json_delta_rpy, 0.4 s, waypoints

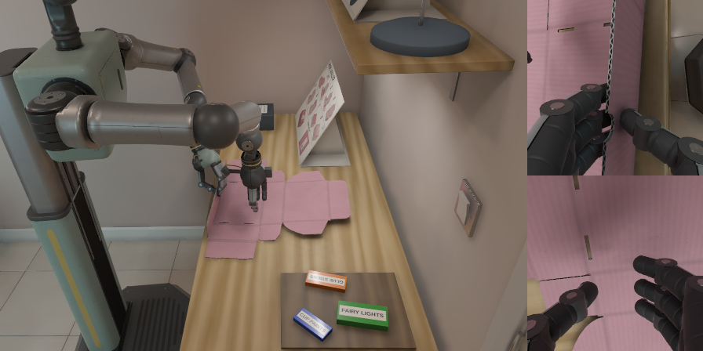R 493 -38 72, 4 5 -100, 18 98 5, 33, tips 0 -25 146, 23 25 147, 0 25 147, -23 25 147. L 373 64 53, 33 -44 -84, -89 15 -43, 0, tips 0 12 140, 23 -5 148, 0 -1 146, -23 3 144. Base. Camera 471 -1100 903, 4 82 -57, 100 -7 -4

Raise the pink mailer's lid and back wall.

{"right": {"position": {"x": 63.9, "y": -52.6, "z": 15.9}, "rotation": {"roll": 12.2, "pitch": -4.7, "yaw": -5.2}, "grip": 0.25, "thumb": {"thumb_x": 0.0, "thumb_y": -0.1, "thumb_z": -1.1}, "index": {"index_x": 0.0, "index_y": -0.1, "index_z": -0.5}, "middle": {"middle_x": 0.0, "middle_y": -1.4, "middle_z": -0.1}, "ring": {"ring_x": 0.0, "ring_y": -0.2, "ring_z": -0.5}}, "left": {"position": {"x": 0.6, "y": 0.3, "z": -8.5}, "rotation": {"roll": 0.6, "pitch": -0.1, "yaw": -0.3}, "thumb": {"thumb_x": 0.0, "thumb_y": -18.3, "thumb_z": -8.5}, "index": {"index_x": 0.0, "index_y": 19.6, "index_z": -9.8}, "middle": {"middle_x": 0.0, "middle_y": 13.8, "middle_z": -7.2}, "ring": {"ring_x": 0.0, "ring_y": 9.7, "ring_z": -5.2}}, "base": {"forward": -0.2, "left": 0.1, "turn_left": 0.0}}
